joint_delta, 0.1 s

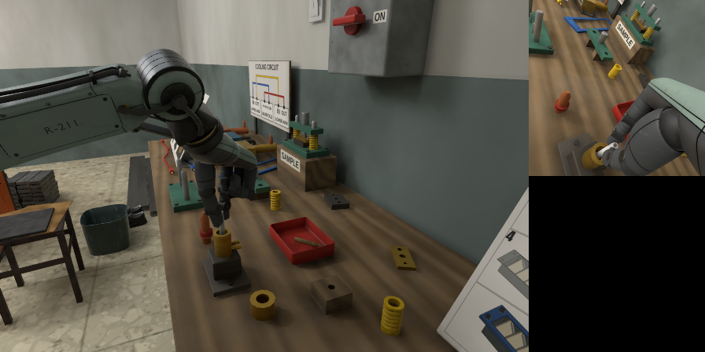R joints -22 5 96 21 -73 -36, 506 266 133, -4 -2 -100, 54 84 -4, 0, tips 19 38 149, 22 62 150, 8 53 78, -13 50 69. Torso joints 827. Camera 562 -252 396, 4 93 -35, 100 -5 -3

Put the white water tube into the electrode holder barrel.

R500498484502519492499t501509498i501496499m500500500r500500500
